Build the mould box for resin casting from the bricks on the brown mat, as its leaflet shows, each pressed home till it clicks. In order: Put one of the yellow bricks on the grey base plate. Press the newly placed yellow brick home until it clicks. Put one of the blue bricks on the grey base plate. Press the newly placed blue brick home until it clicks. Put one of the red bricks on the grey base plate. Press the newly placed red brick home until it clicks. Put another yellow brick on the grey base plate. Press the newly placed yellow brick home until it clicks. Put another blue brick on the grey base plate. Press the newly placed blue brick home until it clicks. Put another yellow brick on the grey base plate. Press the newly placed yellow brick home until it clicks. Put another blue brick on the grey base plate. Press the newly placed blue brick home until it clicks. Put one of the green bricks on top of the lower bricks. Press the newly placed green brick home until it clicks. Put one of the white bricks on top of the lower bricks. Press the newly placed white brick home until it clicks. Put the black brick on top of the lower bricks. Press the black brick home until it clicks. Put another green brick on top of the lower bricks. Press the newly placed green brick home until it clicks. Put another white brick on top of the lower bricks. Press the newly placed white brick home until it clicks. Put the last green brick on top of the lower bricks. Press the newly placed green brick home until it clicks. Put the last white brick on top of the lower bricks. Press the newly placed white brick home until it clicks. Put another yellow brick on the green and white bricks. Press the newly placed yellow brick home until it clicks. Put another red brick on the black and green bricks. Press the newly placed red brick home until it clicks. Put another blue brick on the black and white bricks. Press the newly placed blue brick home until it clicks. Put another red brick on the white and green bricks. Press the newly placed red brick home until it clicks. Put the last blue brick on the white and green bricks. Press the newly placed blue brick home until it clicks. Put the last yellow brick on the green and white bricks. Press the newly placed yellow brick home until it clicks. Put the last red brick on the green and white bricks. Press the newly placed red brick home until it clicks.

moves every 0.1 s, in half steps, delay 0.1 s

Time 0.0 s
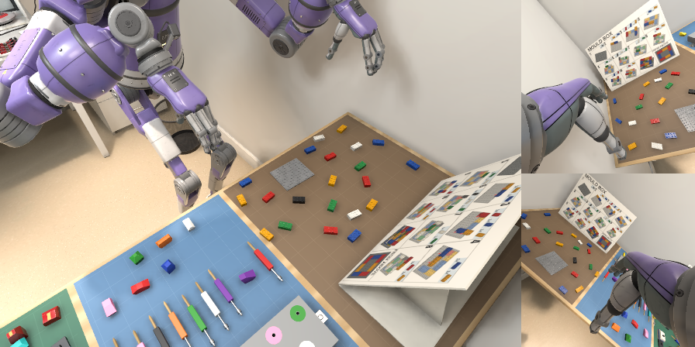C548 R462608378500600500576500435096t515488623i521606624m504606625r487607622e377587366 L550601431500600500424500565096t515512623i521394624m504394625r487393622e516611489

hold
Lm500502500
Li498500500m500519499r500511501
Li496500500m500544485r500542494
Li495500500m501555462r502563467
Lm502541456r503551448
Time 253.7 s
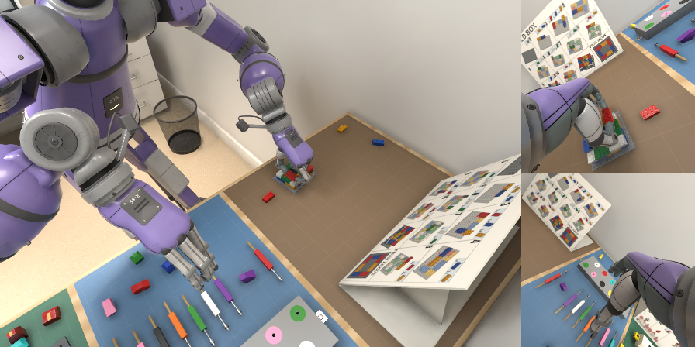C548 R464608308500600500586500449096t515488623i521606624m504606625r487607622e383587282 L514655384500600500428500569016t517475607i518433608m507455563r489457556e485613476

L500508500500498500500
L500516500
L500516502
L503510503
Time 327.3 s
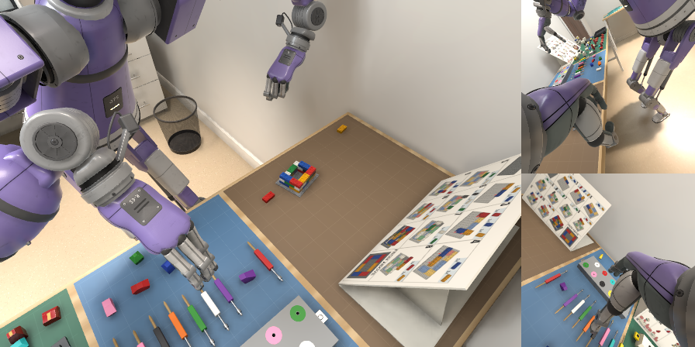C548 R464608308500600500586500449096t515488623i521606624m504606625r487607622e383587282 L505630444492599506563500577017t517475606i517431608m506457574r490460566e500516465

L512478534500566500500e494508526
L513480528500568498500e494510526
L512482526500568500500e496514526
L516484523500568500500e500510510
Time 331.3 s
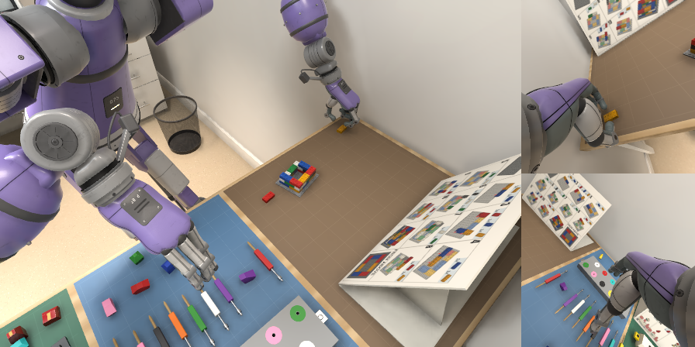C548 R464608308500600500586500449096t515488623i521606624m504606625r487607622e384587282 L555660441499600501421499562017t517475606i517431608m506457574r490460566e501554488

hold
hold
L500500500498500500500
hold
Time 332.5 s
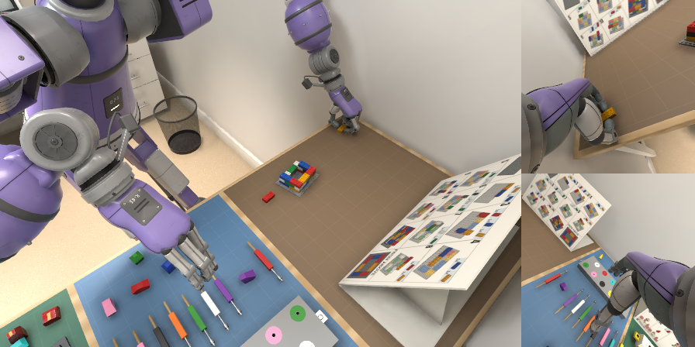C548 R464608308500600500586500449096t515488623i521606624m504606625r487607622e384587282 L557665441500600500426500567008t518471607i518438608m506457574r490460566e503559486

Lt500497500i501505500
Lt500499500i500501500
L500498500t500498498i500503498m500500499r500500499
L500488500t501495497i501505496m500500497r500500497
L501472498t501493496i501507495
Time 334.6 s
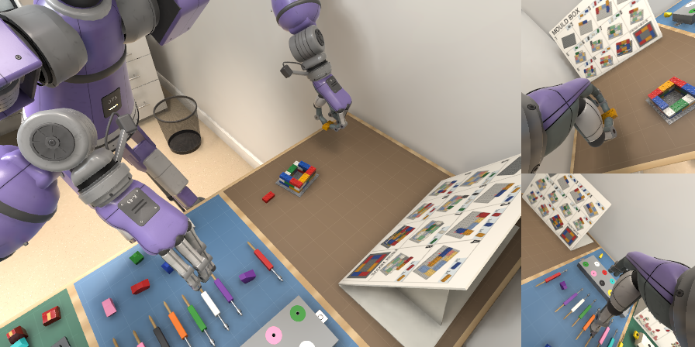C548 R463608308500600500586500449096t515488623i521606624m504606625r487607622e382587282 L539641416500600500426500567004t518467606i520441608m507455563r490457556e498545487

B470471500
B467468501
B466467501
B467468501
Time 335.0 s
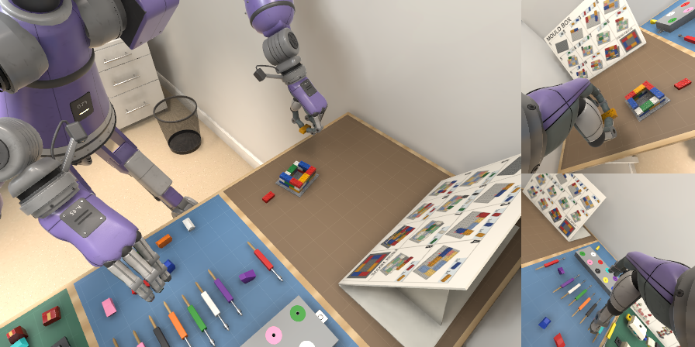C548 R445608304500600500586500449096t515488623i521606624m504606625r487607622e367587278 L522640413500600500426500567004t518467606i520441608m507455563r490457556e483545484

B471472500
B477478500
B484485500
B492493500
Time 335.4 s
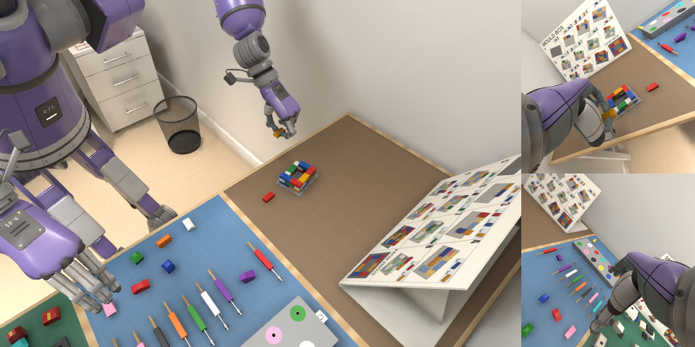C548 R428608300500600500586500449096t515488623i521606624m504606625r487607622e348587274 L505640409500600500426500567004t518467606i520441608m507455563r490457556e464545479

hold
hold
hold
hold
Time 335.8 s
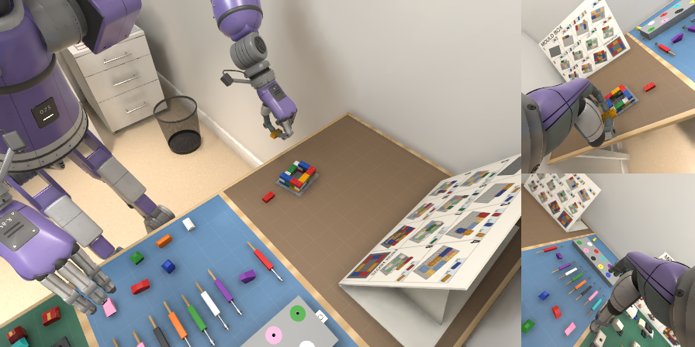C548 R429608300500600500586500449096t515488623i521606624m504606625r487607622e347587274 L505640409500600500426500567004t518467606i520441608m507455563r490457556e464545479

hold
hold
hold
L515522476500498500500
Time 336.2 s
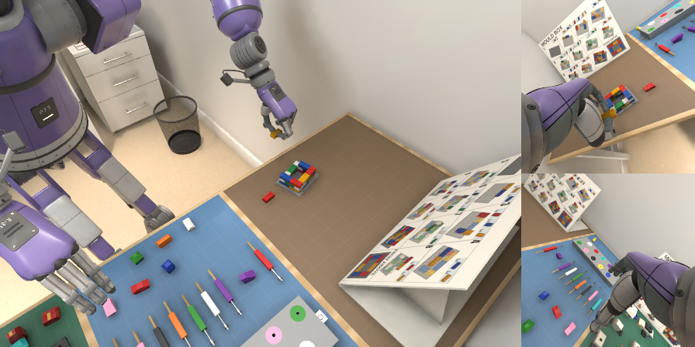C548 R428608300500600500586500449096t515488623i521606624m504606625r487607622e347587274 L505640409500600500426500567004t518467606i520441608m507455563r490457556e464545479

L526542448500494500500
L533558432500494500500
L535556432500494500500
L525550451
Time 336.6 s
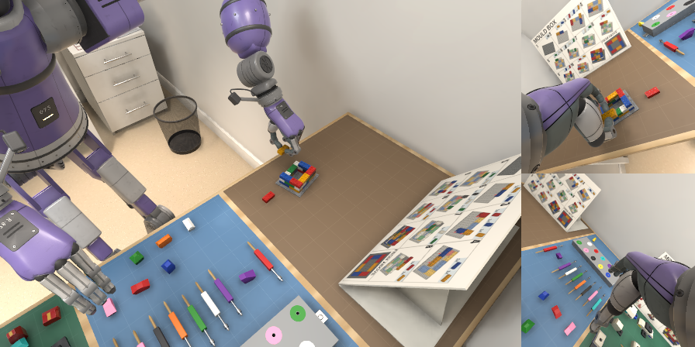C548 R428608300500600500586500449096t515488623i521606624m504606625r487607622e347587274 L511650397499600500423499564004t518467606i520441608m507455563r490457556e474552465

L513540470
L503524489
L501508498
hold
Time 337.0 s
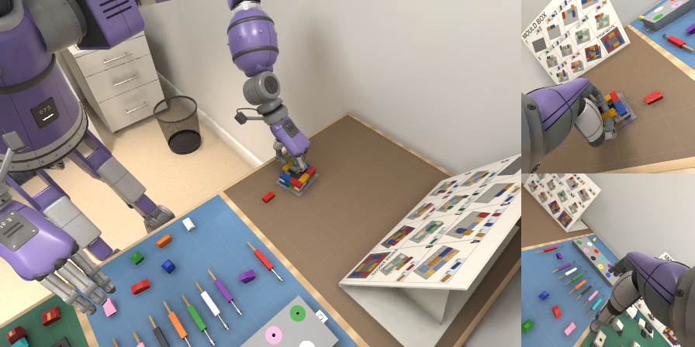C548 R428608300500600500586500449096t515488623i521606624m504606625r487607622e347587274 L513656393500600500423499564004t518467606i520441608m507455563r490457556e477555460

L500500500
L500502500
L502508500500494498500
L504514499500490498500
L501514498500492500500
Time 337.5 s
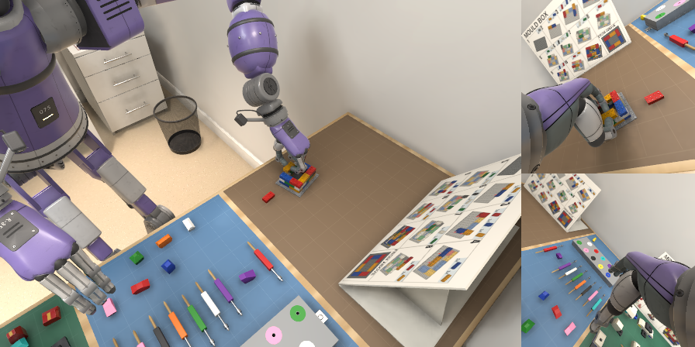C548 R428608300500600500586500449096t515488623i521606624m504606625r487607622e347587274 L513657393500600500421500562004t518467606i520441608m507455563r490457556e477557460

L499510494
L497508497
L498508499
L500508500
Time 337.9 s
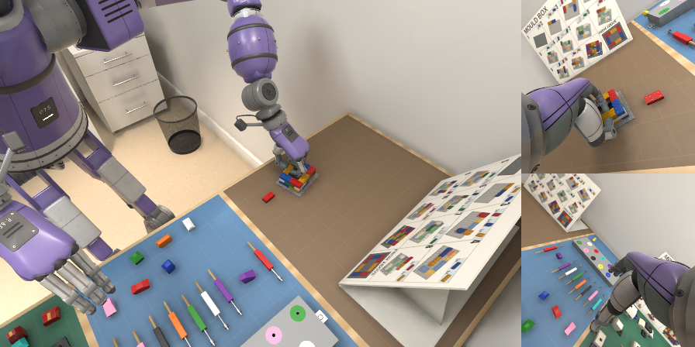C548 R428608300500600500586500449096t515488623i521606624m504606625r487607622e347587274 L513659392500600500420500560004t518467606i520441608m507455563r490457556e477559459

L500508500
L500502500
L500496500t501494498i501509495
L500494500
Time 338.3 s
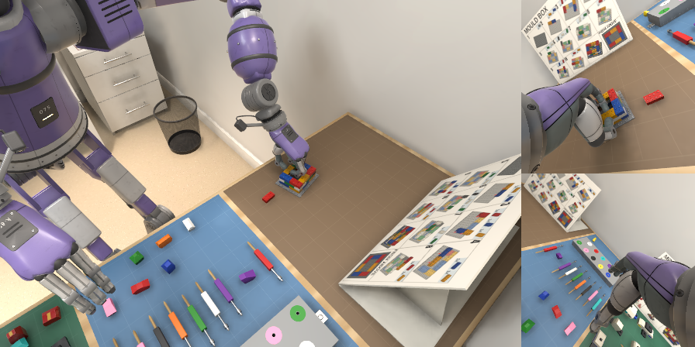C548 R428608300500600500586500449096t515488623i521606624m504606625r487607622e347587274 L513659392500600500420500560004t518467606i520441608m507455563r490457556e477559459

hold
hold
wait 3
L500498500
L502498500
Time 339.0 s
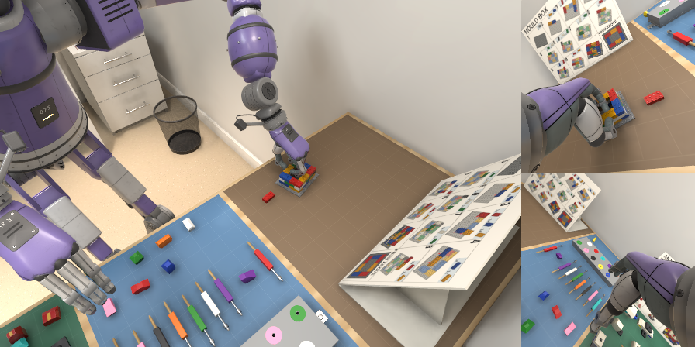C548 R428608300500600500586500449096t515488623i521606624m504606625r487607622e347587274 L513658392500600500420500560004t518467607i520441608m507455563r490457556e477558459

hold
hold
hold
L500504500t500497498i500505497
L500506500t500499500i500501500
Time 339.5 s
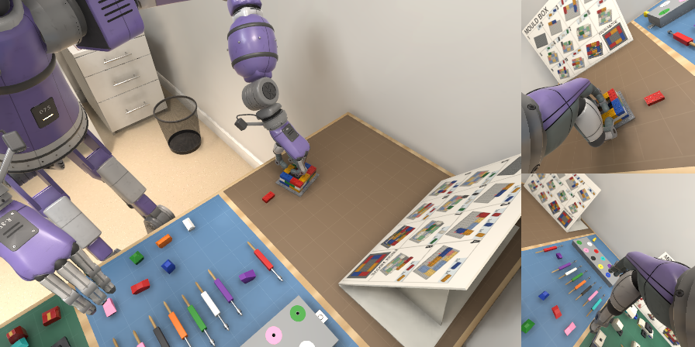C548 R428608300500600500586500449096t515488623i521606624m504606625r487607622e347587274 L513658392500600500420500560004t518467607i520441608m507455563r490457556e477559459

Lt500501500i500499500
L500498500t500502500i500498500
L500486500t500503500i500498500
L500474500t500503500i500498499
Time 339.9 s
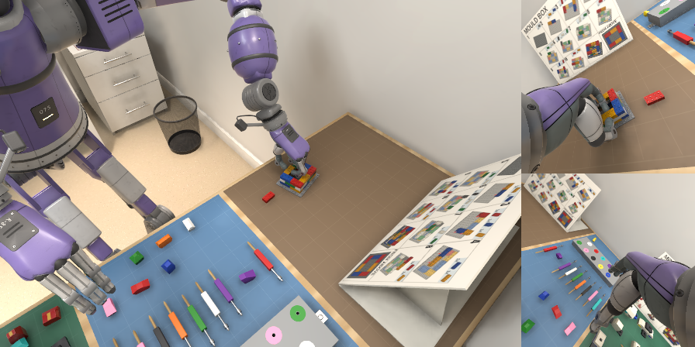C548 R428608300500600500586500449096t515488623i521606624m504606625r487607622e347587274 L513658392500600500420500560007t518469607i519439609m507455563r490457556e477558459

L500478500i500496500m500501502r500501502
Lt499500500i499497500m500501505r500501505
Lm500500506r500503506
Lm500500506r500502506
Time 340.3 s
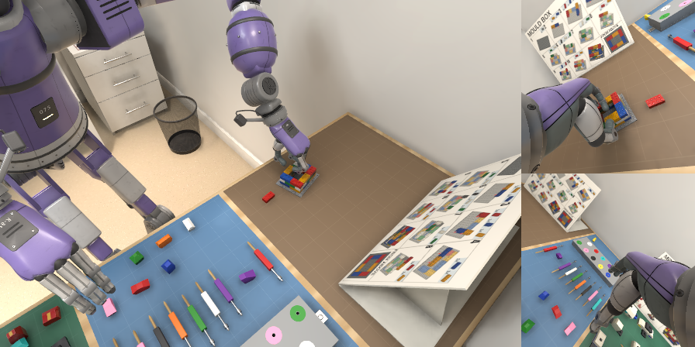C548 R428608300500600500586500449096t515488623i521606624m504606625r487607622e347587274 L513655392500600500420500560010t518471607i519436608m507456566r490458559e477556460

L500500500500492500500t500497499i499504499m500501507r500501506
L500500500500456500500t500498499i499502499
L498500500500416500500t500496498i500504498m500501501r500500501e514514464
L496500499500394500500t500497500i500502500m500500501r500500501
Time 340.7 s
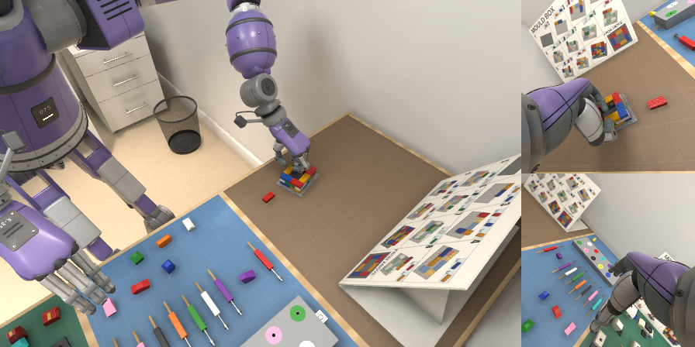C548 R428608300500600500586500449096t515488623i521606624m504606625r487607622e347587274 L513655393500600500410500543007t518469606i518438608m507457574r490460566e478558457

L498498499502390500500t500499500i500502500r500500499
L496500501502388500500t500501501r500500501
L496500501502390500500t500501500
L496500501500390500500t500497499i500503499m500500499r500500499
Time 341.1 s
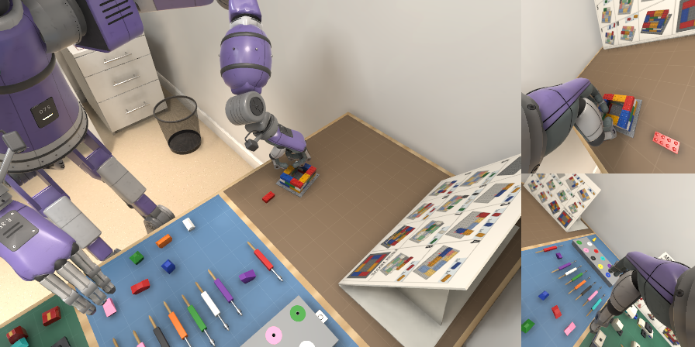C548 R428608300500600500586500449096t515488623i521606624m504606625r487607622e347587274 L513655393500600500403500477004t518467606i518440608m507457574r490460565e481560446

L496500499500396500500t500499500i500501500m499500500r500499500
L498500499502434500500t500497499i500503499m500500499r500500499e502520456
Lt500500501i500498501m500500501r500500501
hold
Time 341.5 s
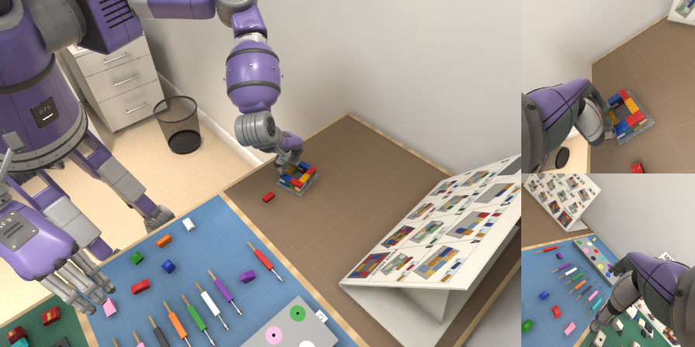C548 R428608300500600500586500449096t515488623i521606624m504606625r487607622e347587274 L512655392500600500438500421002t518466606i518441607m506457573r490459566e483564432

L500498500500500500500t500501501i500498501
hold
hold
L500506500
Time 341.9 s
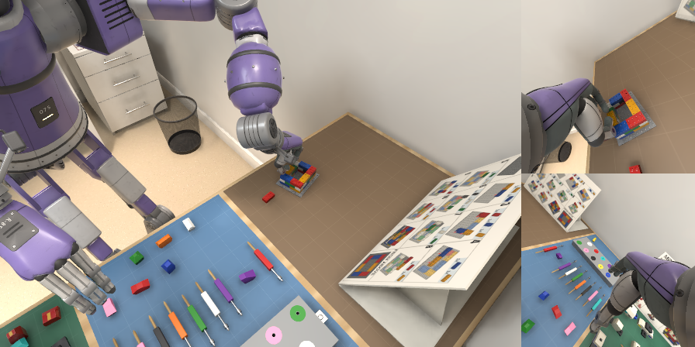C548 R428608300500600500586500449096t515488623i521606624m504606625r487607622e347587274 L512655393500600500440500420003t518466607i518440608m506457574r490460566e483564432

L500514500
L498528500
L498534500
L497532503
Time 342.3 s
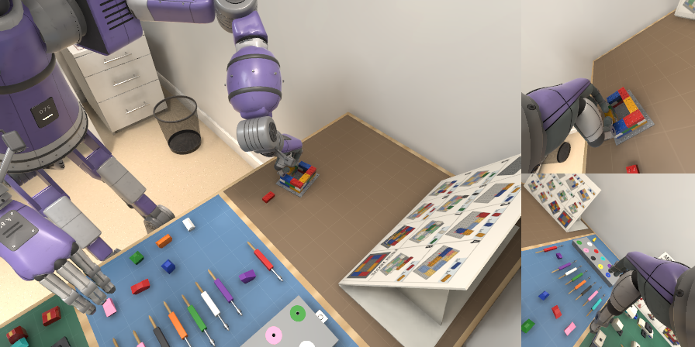C548 R428608300500600500586500449096t515488623i521606624m504606625r487607622e347587274 L512657392501600500440501420002t517465605i519440606m506457574r490460566e483566431

L497534505
Li499498502
Lt501499501i500500502m500500499r500500499
L497530503t501497500i500502501m500500497r500500497
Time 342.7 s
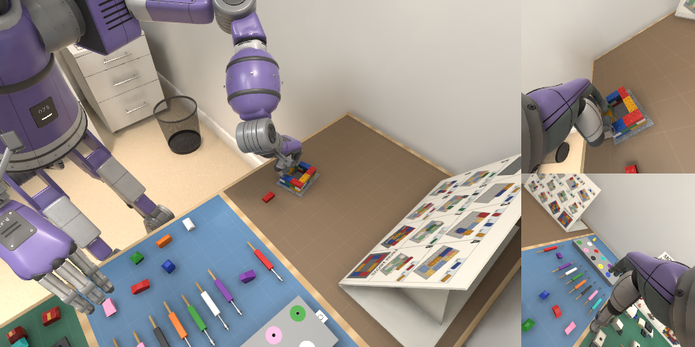C548 R428608300500600500586500449096t515488623i521606624m504606625r487607622e347587274 L512658392501600500440501420000t517464603i519441604m506457574r490460566e483566430

Lt501496501
Li500503502m500500497r500500497
L496526501m500500497r500500497
L497518503m500500497
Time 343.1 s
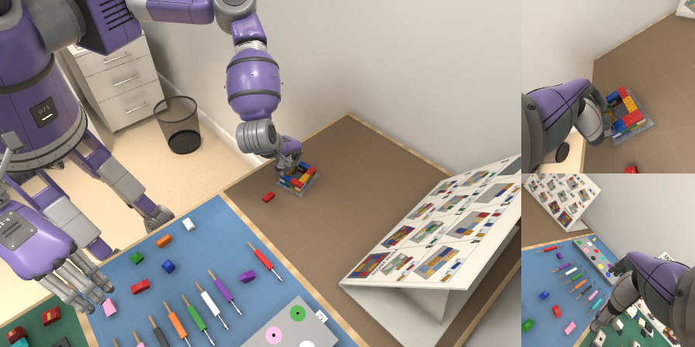C548 R428608300500600500586500449096t515488623i521606624m504606625r487607622e347587274 L512658393502600500440501420000t517461602i519442603m507457570r490460562e483566430

L499510502m500500497r500500497
L499506502
L500500502t501501501m500500497r500499497
Lt500503501i499500502m500500497
